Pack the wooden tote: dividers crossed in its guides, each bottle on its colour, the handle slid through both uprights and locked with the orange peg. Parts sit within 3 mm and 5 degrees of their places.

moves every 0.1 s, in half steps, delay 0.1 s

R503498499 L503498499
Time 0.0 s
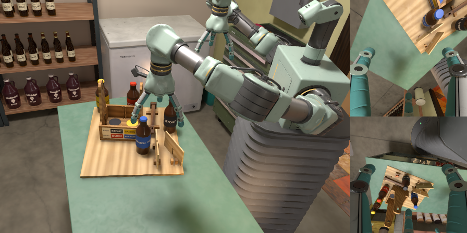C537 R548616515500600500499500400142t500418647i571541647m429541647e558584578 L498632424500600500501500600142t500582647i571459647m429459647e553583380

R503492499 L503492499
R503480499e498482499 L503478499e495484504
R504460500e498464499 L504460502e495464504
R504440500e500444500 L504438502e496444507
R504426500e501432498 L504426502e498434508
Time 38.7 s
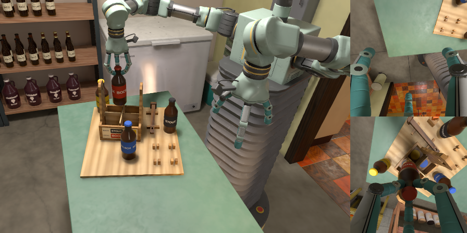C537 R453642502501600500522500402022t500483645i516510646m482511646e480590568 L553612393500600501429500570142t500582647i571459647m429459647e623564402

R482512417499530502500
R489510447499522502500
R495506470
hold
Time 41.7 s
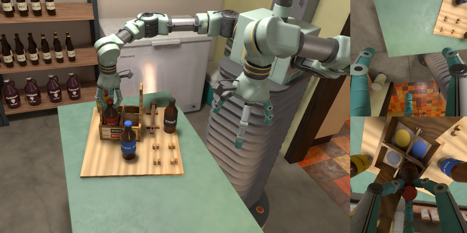C537 R448670486499600499503499400026t500481646i517511646m481512646e480607550 L554612393500600501429500570142t500582647i571459647m429459647e624564402

Rt500493500i506503500m495503500
R503496499502500501500t500493500
Rm497501500
Rt500497501
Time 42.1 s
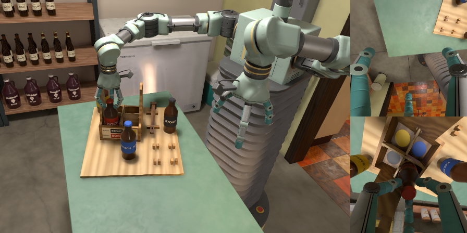C537 R448670486499600499503499400037t500475646i522514646m477515646e480607550 L554612393500600501429500570142t500582647i571459647m429459647e624564402

R504498502i501500500
Ri501500500
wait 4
R501480503t500498500i502500500m498500500
R501464503
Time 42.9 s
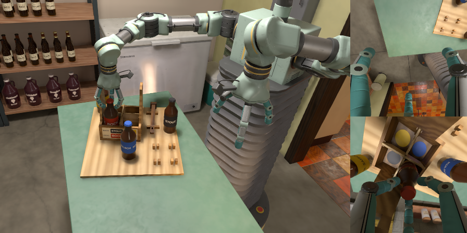C537 R448670486499600500503500400041t500472647i524515646m475515646e480607550 L554612393500600501429500570142t500582647i571459647m429459647e624564402

R501446503
R505438503
R519434503500498500500
R537428503500496500500
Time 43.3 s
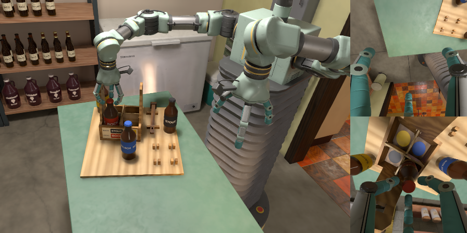C537 R447664486499600500503500400044t500470647i526515646m474515647e480603550 L554612393500600501429500570142t500582647i571459647m429459647e624564402

R563420503500490500500
R589408505500482500500
R615408507500474500500
R632416514500468500500
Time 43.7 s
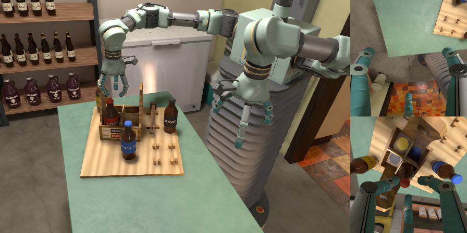C537 R454653486499600500507500400044t500470647i526515646m474515647e480597553 L554612393500600501429500570142t500582647i571459647m429459647e624564402

R646440519501460498500
R651464526501454498500
R650494532501450498500
R645520536501446498500
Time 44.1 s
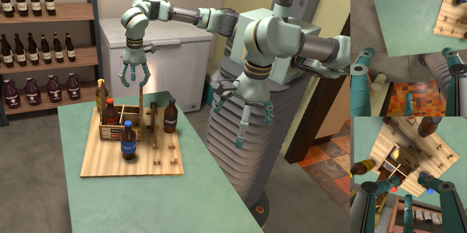C537 R475642488499600500525500403044t500470647i526515646m474515647e480591559 L554612393500600501429500570142t500582647i571459647m429459647e624564402

R640546543501446498500
R632564545502446496500
R618574545501450498500
R602576541501456498500
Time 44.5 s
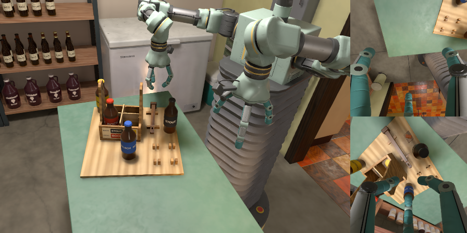C537 R496647493499600500551500414044t500470647i526515646m474515647e480595562 L554612393500600501429500570142t500582647i571459647m429459647e623564402

R579566534499466497500
R557554525499478497500
R534534517
R518518509500494500500
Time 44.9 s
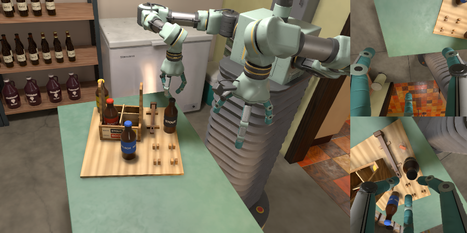C537 R509658499500600500567500426044t500470647i526515646m474515647e479602563 L554612393500600501429500570142t500582647i571459647m429459647e623564402

hold
hold
hold
R502512501
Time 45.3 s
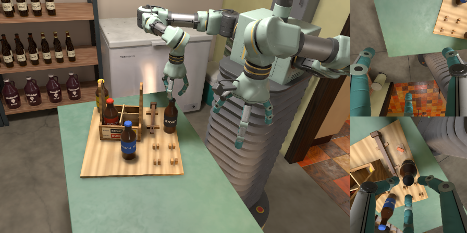C537 R511661500500600500569500428044t500470647i526515646m474515647e479603563 L554612393500600501429500570142t500582647i571459647m429459647e623564402

R500528500
R500546500501500498500
R500556500
R500554500
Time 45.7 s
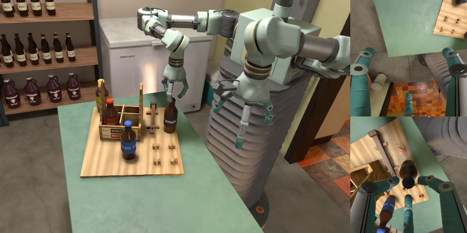C537 R511665500500600500569500428044t500470647i526515646m474515647e479605562 L554612393500600501429500570142t500582647i571459647m429459647e623564402

R502544501
R502526501
hold
hold
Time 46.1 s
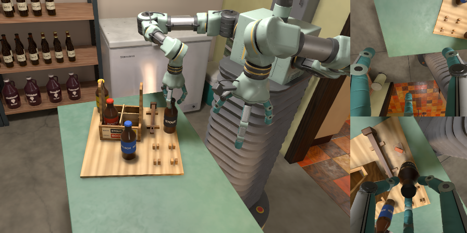C537 R511672499501600500569500428044t500470647i526515646m474515647e480610562 L554612393500600501429500570142t500582647i571459647m429459647e623564402

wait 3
R501498503
hold
R501500503
hold
hold
Rt500506500i496498500m504498500
